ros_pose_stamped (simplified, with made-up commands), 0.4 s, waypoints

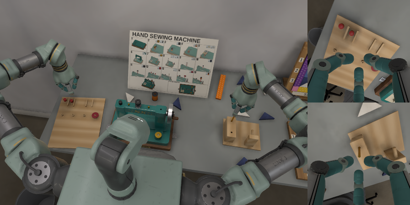R 486 -374 157, 0 0 -100, -82 -57 -1, 22, tips 0 -19 146, 17 10 146, -16 9 146. L 504 377 135, 0 -1 -100, 88 -47 0, 22, tips 0 19 146, 16 -10 147, -16 -9 147. Base. Camera -129 -91 1047, 56 7 -83, 14 -99 1
right_pose: {position: {x: 0.4865, y: -0.3738, z: 0.1571}, orientation: {x: -0.885, y: 0.465, z: -0.002, w: 0.002}}
right_gripper: {position: 0.0216}
right_thumb: {thumb_x: 0.0000, thumb_y: -0.0190, thumb_z: 0.1465}
right_index: {index_x: 0.0165, index_y: 0.0098, index_z: 0.1463}
right_middle: {middle_x: -0.0159, middle_y: 0.0090, middle_z: 0.1462}
left_pose: {position: {x: 0.5043, y: 0.3767, z: 0.1347}, orientation: {x: 0.858, y: 0.513, z: -0.002, w: 0.002}}
left_gripper: {position: 0.0216}
left_thumb: {thumb_x: 0.0000, thumb_y: 0.0190, thumb_z: 0.1464}
left_index: {index_x: 0.0160, index_y: -0.0095, index_z: 0.1466}
left_middle: {middle_x: -0.0163, middle_y: -0.0092, middle_z: 0.1468}
base: {forward: 0.0000, left: 0.0000, turn_left: 0.000}

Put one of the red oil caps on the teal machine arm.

right_pose: {position: {x: 0.4866, y: -0.3736, z: 0.1572}, orientation: {x: -0.885, y: 0.465, z: -0.002, w: 0.003}}
right_thumb: {thumb_x: 0.0000, thumb_y: -0.0187, thumb_z: 0.1465}
right_index: {index_x: 0.0160, index_y: 0.0095, index_z: 0.1462}
right_middle: {middle_x: -0.0152, middle_y: 0.0089, middle_z: 0.1462}
left_pose: {position: {x: 0.5201, y: 0.4457, z: 0.0638}, orientation: {x: 0.863, y: 0.504, z: 0.000, w: 0.000}}
left_thumb: {thumb_x: 0.0000, thumb_y: 0.0186, thumb_z: 0.1469}
left_index: {index_x: 0.0165, index_y: -0.0095, index_z: 0.1470}
left_middle: {middle_x: -0.0166, middle_y: -0.0095, middle_z: 0.1469}
base: {forward: 0.0001, left: 0.0000, turn_left: 0.000}
